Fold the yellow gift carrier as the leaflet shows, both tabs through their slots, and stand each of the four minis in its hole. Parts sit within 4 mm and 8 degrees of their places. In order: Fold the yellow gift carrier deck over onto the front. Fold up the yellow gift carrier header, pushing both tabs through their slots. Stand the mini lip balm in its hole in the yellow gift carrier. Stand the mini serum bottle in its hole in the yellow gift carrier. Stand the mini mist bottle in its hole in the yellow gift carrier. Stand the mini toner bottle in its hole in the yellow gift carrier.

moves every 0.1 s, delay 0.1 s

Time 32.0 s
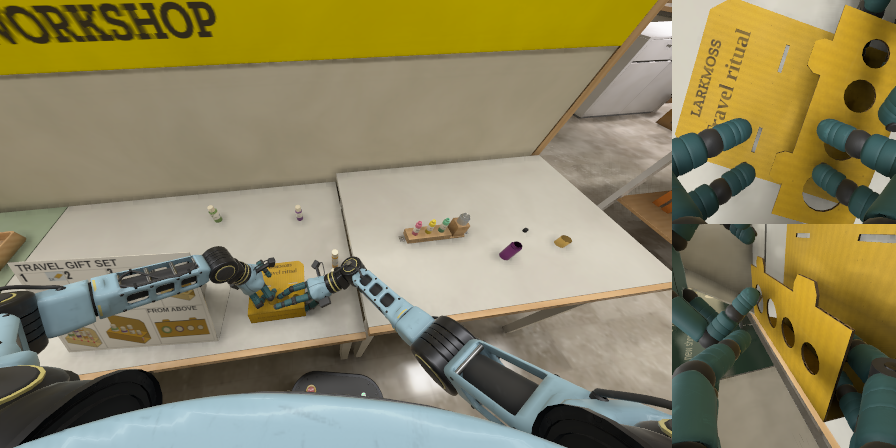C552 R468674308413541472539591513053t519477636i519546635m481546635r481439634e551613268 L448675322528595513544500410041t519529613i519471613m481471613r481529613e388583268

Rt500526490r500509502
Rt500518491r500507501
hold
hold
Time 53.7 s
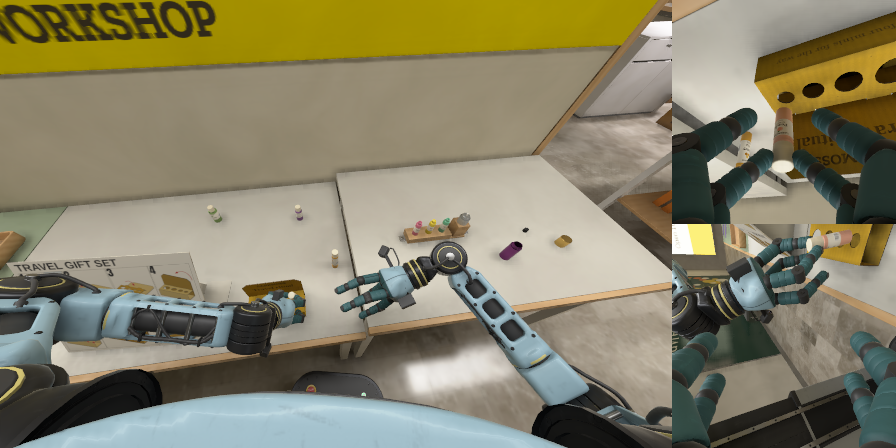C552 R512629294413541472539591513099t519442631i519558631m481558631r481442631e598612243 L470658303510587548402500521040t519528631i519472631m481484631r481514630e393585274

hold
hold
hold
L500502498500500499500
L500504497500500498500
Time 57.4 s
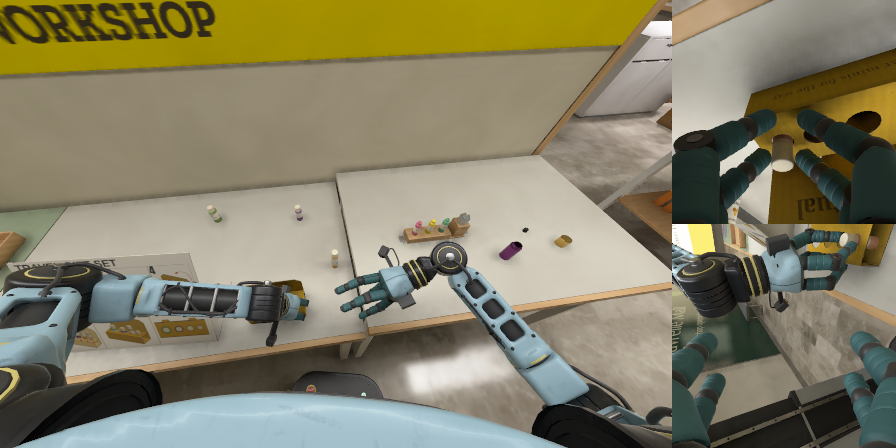C552 R512629294413541472539591513099t519442631i519558631m481558631r481442631e597612243 L470670304508596527402502521021t518520631i519482631m481479631r481521631e397586280

L499478494m500499500r500501500
L500468493501499501500m500501500r500498500
L502461494502499501500
L501457500503497500500m500501500r500498500
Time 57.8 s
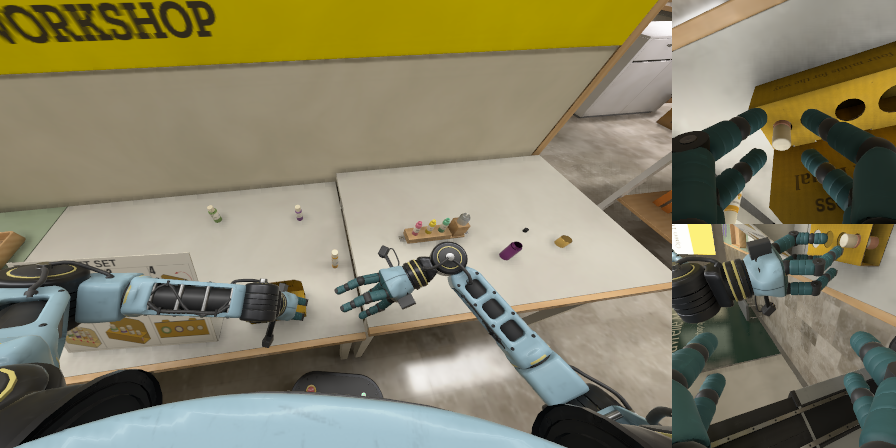C552 R512629294413541472539591513099t519442631i519558631m481558631r481442631e597612243 L470661303507596528402501521025t518521631i519479631m481478631r481522631e395583279

L497457508505496500500m500501500
L489459520506495500500
L481464529507495500500
L472471537508494500500
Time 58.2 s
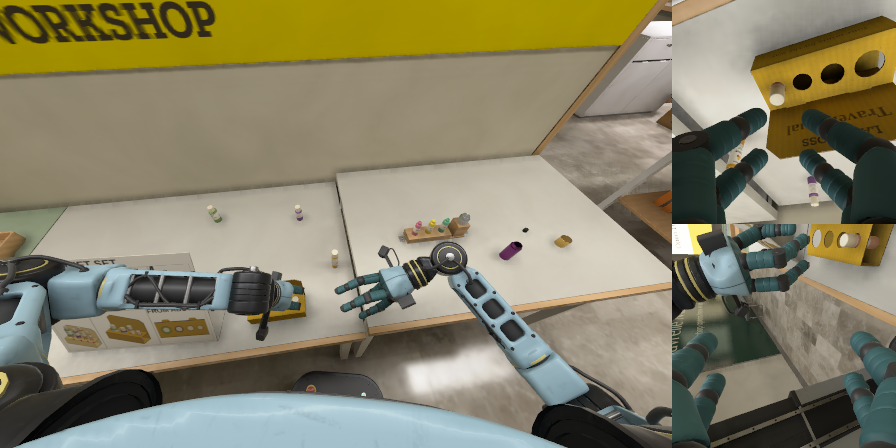C552 R512629294413541472539591513099t519442631i519558631m481558631r481442631e597612243 L467647308506594534401500516025t518521631i519479631m481479631r481521631e391577278

L466477540508494499500
L465483538508494499500
L468487534507495500500
L475491526505496500500
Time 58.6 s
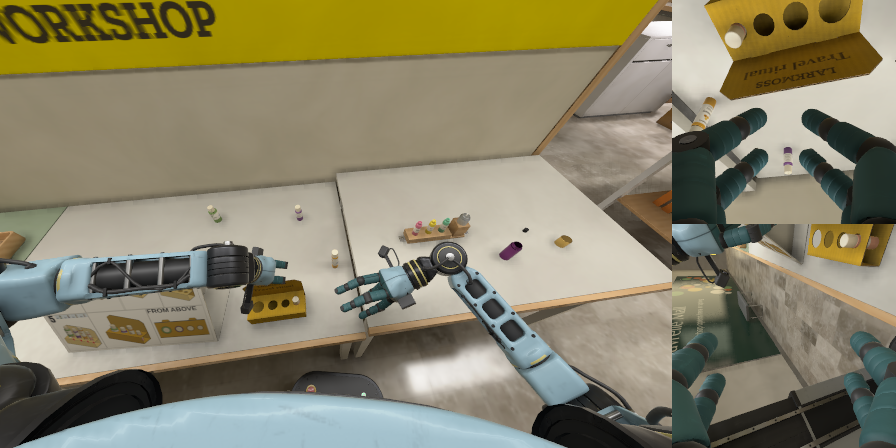C552 R512629294413541472539591513099t519442631i519558631m481558631r481442631e598612242 L456640322504591542400500509025t518521631i519479631m481479631r481521631e385570272

L483494518504497500500
L491496509
hold
hold
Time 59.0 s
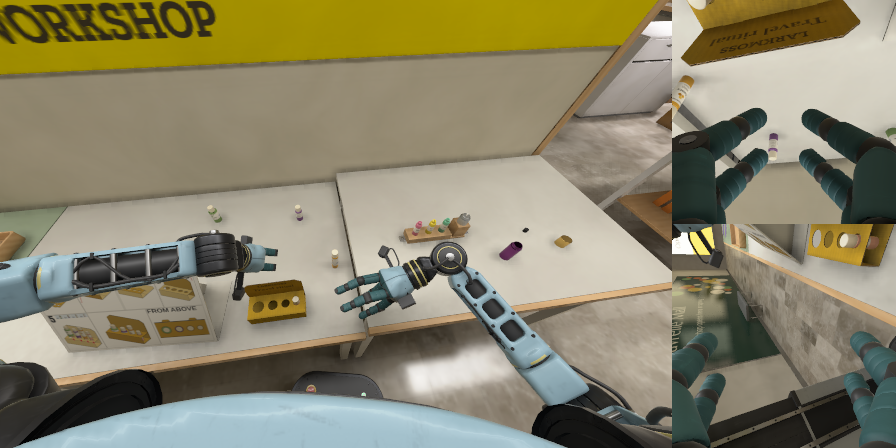C552 R512629294413541472539591513099t519442631i519558631m481558631r481442631e598612242 L451639327503589545400500506025t518521631i519479631m481479631r481521631e383568270

L500499499
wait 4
L501500499
hold
hold
hold
B499501497
B497506487
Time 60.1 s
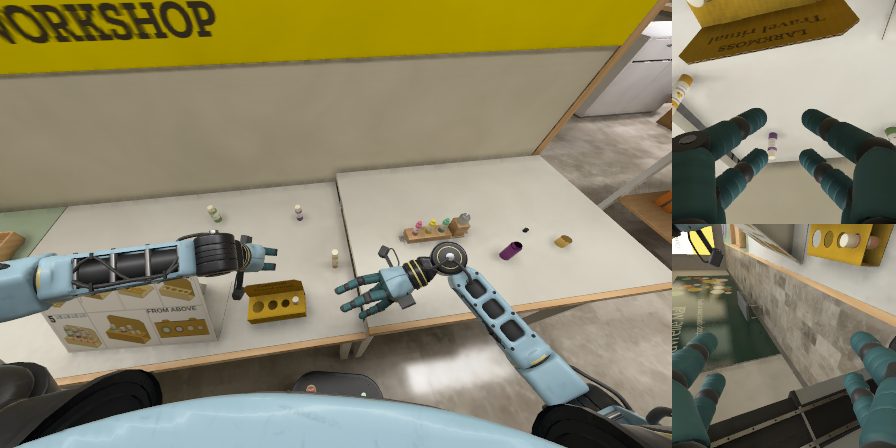C552 R512629294413541472539591513099t519442631i519558631m481558631r481442631e597612242 L451639327503589545400500506025t518521631i519479631m481479631r481521631e383568270

L501499498 B494513473
B491519460
B488524448
B486529438
